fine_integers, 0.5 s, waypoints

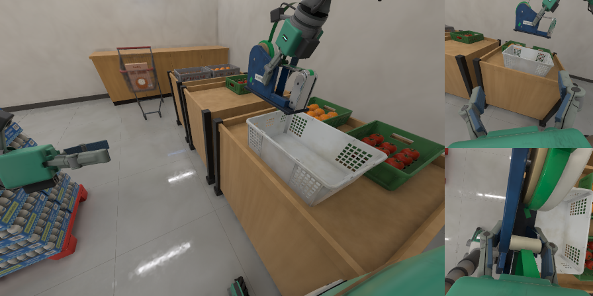R 500 -331 435, 42 2 -91, 2 -100 -1, 49. L 439 115 351, 28 -94 -18, -87 -33 37, 116. Base. Head -20 40. Camera 125 -31 557, 72 -27 -64, -35 -94 0
50017,-33114,43541,-30527,-326,-6662,4921,43947,11483,35087,16915,-8089,10517,11596,0,0,0,-3537,6905

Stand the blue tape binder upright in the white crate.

54720,-51370,40480,-30472,-1015,-6824,3968,43852,11396,35146,16895,-8084,10537,11599,4,10,-1,-3538,6905
